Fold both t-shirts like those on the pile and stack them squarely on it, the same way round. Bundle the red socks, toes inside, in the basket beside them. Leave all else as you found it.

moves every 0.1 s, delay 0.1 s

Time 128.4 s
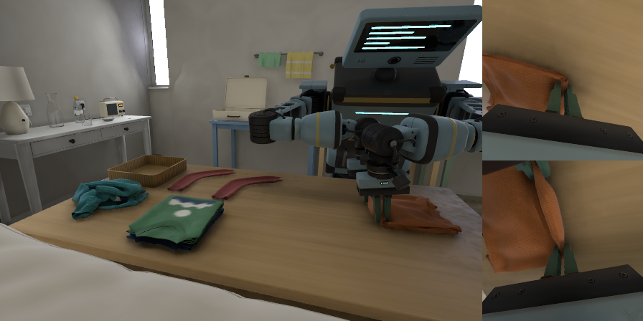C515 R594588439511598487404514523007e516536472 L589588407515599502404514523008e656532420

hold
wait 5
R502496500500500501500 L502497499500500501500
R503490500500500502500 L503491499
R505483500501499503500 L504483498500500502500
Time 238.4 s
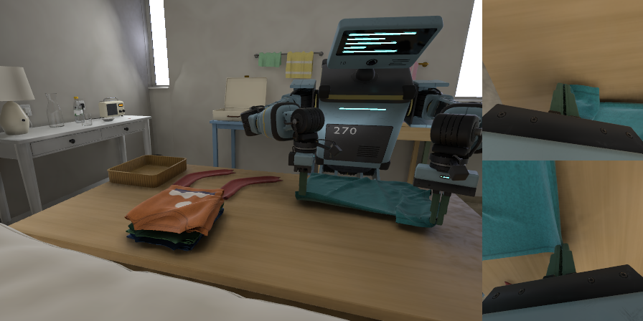C515 R542582439500600500469500405002e511536508 L612581391498600495421502562002e668529448

R500500500
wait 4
B501500500
B510500500
B525500500
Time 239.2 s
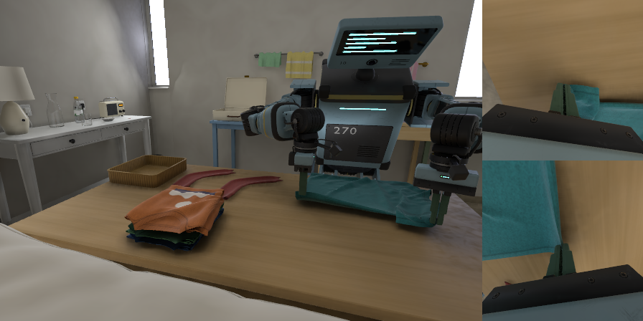C515 R541581438499600500469499405002e511536506 L612581391498600494421502562002e668529446

B540500499
B550500499
B554500499
B550500499
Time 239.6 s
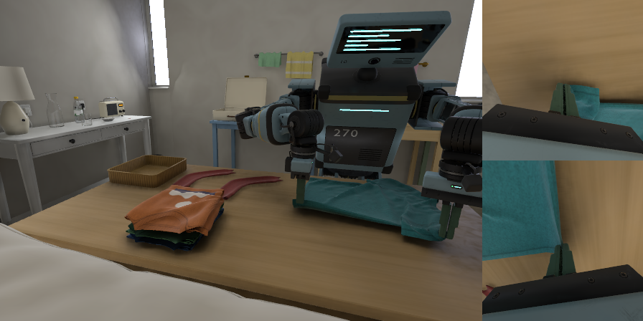C515 R536582421499600500468500405002e506536493 L606581374498600495422502562002e663529433

B540500499
B525500500
hold
hold
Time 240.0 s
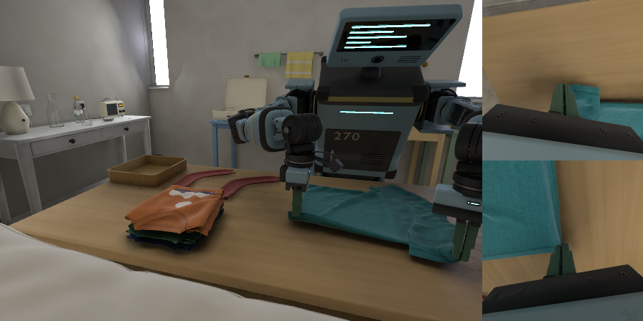C515 R530583406500600500468500405002e501536476 L601582358499600495422502562002e657529416

hold
hold
hold
hold
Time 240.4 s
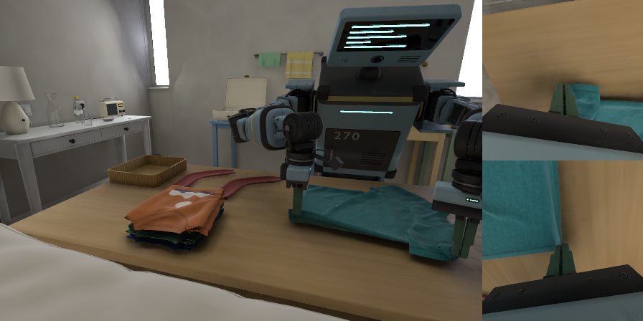C515 R531582407499600500468500405002e501536477 L602581360498600495422502562002e658529416

hold
hold
hold
hold
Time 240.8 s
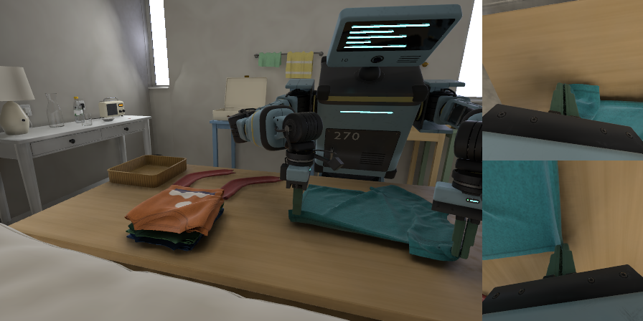C515 R531582408499600500468500405002e501536477 L601581360498600495422502562002e658529416

R499501500 L501501499
R498503500 L502503499
R498504499 L502504498
R497505499 L502504497
